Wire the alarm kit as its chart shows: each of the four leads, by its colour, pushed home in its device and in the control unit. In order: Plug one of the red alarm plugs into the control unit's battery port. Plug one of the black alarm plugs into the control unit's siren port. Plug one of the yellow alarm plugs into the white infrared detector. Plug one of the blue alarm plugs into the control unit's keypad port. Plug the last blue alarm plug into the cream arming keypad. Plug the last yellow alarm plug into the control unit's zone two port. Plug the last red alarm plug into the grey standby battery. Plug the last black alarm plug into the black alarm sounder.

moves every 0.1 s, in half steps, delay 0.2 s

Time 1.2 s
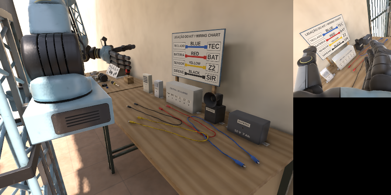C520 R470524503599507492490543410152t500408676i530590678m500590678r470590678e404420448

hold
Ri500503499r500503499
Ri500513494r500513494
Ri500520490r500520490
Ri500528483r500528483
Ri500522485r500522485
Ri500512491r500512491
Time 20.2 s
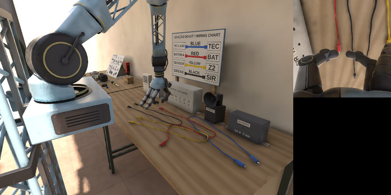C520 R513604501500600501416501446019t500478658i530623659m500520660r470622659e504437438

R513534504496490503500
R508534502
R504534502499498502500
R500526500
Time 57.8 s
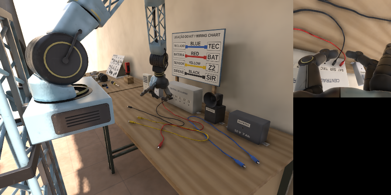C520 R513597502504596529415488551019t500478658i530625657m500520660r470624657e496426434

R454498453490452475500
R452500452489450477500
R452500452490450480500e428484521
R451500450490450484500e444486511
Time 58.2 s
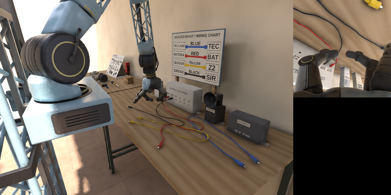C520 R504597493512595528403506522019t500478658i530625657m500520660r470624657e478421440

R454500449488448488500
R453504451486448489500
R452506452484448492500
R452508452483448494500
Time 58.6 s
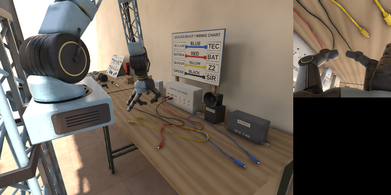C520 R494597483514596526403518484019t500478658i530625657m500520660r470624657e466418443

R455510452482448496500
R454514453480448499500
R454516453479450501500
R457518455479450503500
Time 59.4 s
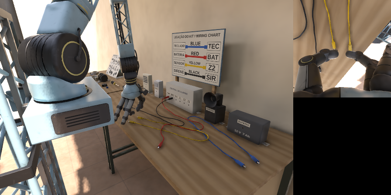C520 R475602464504600508441509420019t500478658i530625657m500520660r470624657e461418446

R497528496
R501514498
hold
hold
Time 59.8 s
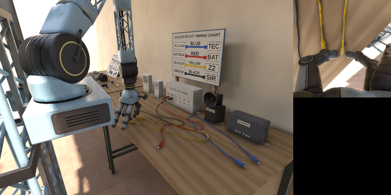C520 R472609460500600500452500412019t500478658i530625657m500520660r470624657e467425451

R503500499
R506506496497500501500
R510512494496502503500
R511520492495502502500
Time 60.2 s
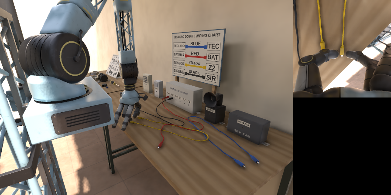C520 R472610460500600500452500412019t500478658i530625657m500520660r470624657e467425451

R508524493496500503500
R504524497
R503520499t500501500m500498500
R501512498t500504500m500495500
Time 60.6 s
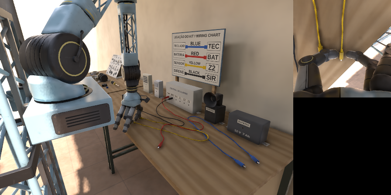C520 R473613459499600497451497413019t500478658i530625657m500520660r470624657e472428452

R498506499m500495500
Rt500504501m500495500
Rt500503501m500495500
R501506498t500503501m500495500
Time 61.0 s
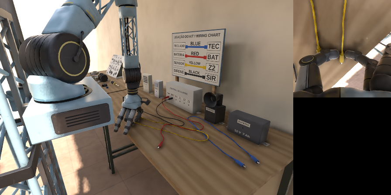C520 R474616459498600497452497413012t500480657i530625657m500516660r470624657e472431455

Rt500503501m500498500
R499508497t500501499i500499501m500496497r500499501
Rt500506496i500496503m500487492r500495505
Rt500511493i500493506m500478486r500493506
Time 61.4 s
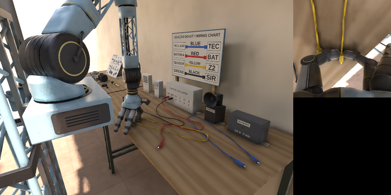C520 R474616459498600497452497413006t500483657i530625657m500513660r470624657e472431455

Rt500512494i500493506m500480488r500493506
Ri500492506r500492506
R499500497t500510496i500492506m500486492r500492506
R500486500t500508498i500492506m500489495r500492506
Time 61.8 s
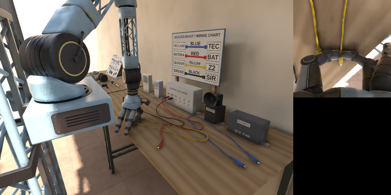C520 R474617459498600497452497413000t500485655i530619662m500507657r470618662e471431456

R503470504500502500500t500506499i500493504m500492497r500494504
R506458516504510497500i500497502r500498501
R507456532509520495500t500506497m500490495r500499500
R508460553515532496500t500506497i500495503m500489494r500496502
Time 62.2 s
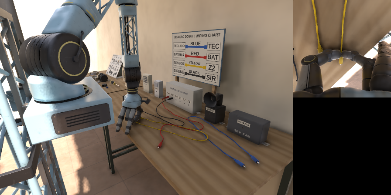C520 R474614459499600497451497413000t500486657i530610669m500508658r470610669e473429452

R511464565520540496500t500507497i500495503m500488493r500493504
R515468574522546495500t500508496m500487492r500493504
R516470578524548496500i500497501m500486492r500495503
R514472582523550498500t500509495i500498501m500485491r500498501
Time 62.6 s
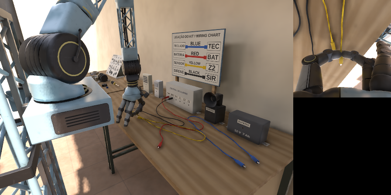C520 R476605469502600507434506425000t500486657i530605671m500508659r470606671e468422447

R516476583522550500500r500500499
R515480585521552503500t500510495m500484490r500502499
R516484587519552507500m500483489r500502499
R518490586517552510500t500511494m500482489
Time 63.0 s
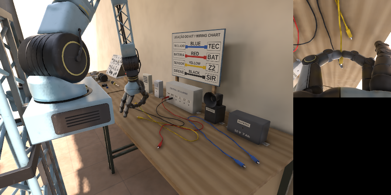C520 R479600486508598520413517454000t500487657i530603673m500507660r470601673e459419447

R518494586514550511500m500481488r500499500
R517498588512550512500t500512493i500499500m500480487r500498501
R517500588510550516500
R517504588507552519500t500513492i500498501m500479485r500498501
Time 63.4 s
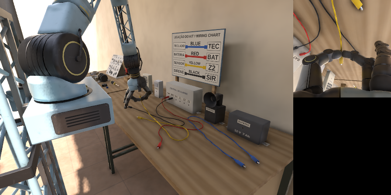C520 R482597504511595528401514492000t500487658i530603673m500507660r470603672e460421450

R518508586506550520500
R516510587501550521500t500514491i500497501m500477484r500497501
R517514586498550523500e522544533
R518516586495548524500t500515491i500497501m500476483r500497501e519550538
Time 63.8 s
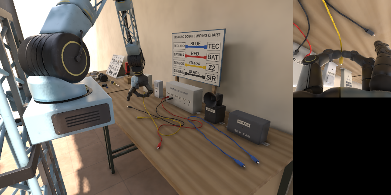C520 R486598522509595529404501528000t500487658i530601673m500507660r470600673e464427454

R519518585494548526500e518556542
R520518583491546522500t500516490i500498502m500475482r500498502e514560545
R520520578490544522500e511564545
R522518570491538518500e509562542
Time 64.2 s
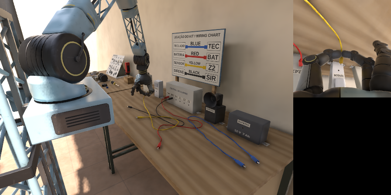C520 R489601540502597523421488560000t500487658i530598674m500507661r470597675e467437462

R525516559493530514500e510556534
R529512541497516507500e514542522
R527508526501506503500e516528512
R519504511502502501500
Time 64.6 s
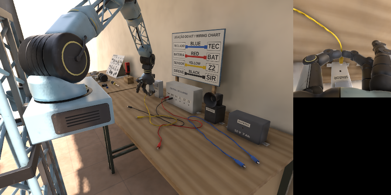C520 R494605554495599516443484580000t500487658i530596676m500507661r470596676e469450471

R507500503t500513492i500499500m500479486r500498500
Rt500510494i500497501m500484490r500497501
Rt500508495m500487492r500497501
hold
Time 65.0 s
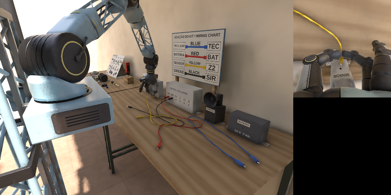C520 R498606558494598516446483582000t500487658i530596676m500507661r470595676e471454473

R507494503r500500499
R513490506
R516492508
R515500505i500501499r500502500
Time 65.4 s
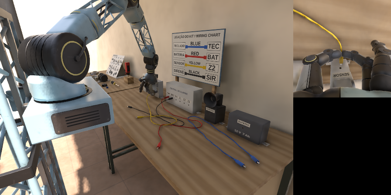C520 R498606558494598516446483582000t500487658i530594677m500507661r470592677e471454473

R513506506
R511506505
R509502504
R507498503501498498500
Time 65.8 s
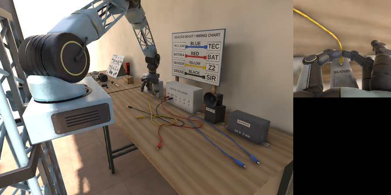C520 R501606560494598516445483582000t500487658i530594676m500507661r470595676e473455473

R506492505503496499500t500510494m500484490
R505486507503496499500t500511493m500482488
R508484506503496499500t500513492m500480486
R509484509501496498500t500514491m500478485
